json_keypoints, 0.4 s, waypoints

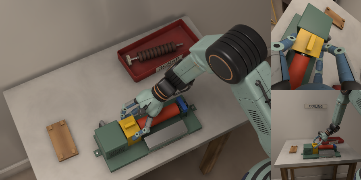R 473 -116 892, 53 48 -70, 66 -75 -1, 47, tips 0 -58 149, 7 17 145, -4 17 144. Base. Camera 284 393 2109, 14 -45 -88, -96 -29 -1
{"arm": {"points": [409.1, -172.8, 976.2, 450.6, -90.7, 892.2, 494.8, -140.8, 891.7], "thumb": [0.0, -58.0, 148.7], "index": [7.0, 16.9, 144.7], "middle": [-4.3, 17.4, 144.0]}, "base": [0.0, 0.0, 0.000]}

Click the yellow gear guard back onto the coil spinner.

{"arm": {"points": [408.9, -173.0, 978.7, 458.1, -99.7, 894.3, 488.2, -133.7, 894.5], "thumb": [0.0, -50.0, 148.2], "index": [12.5, 16.5, 141.6], "middle": [-11.0, 16.8, 141.3]}, "base": [-0.1, 0.1, 0.000]}
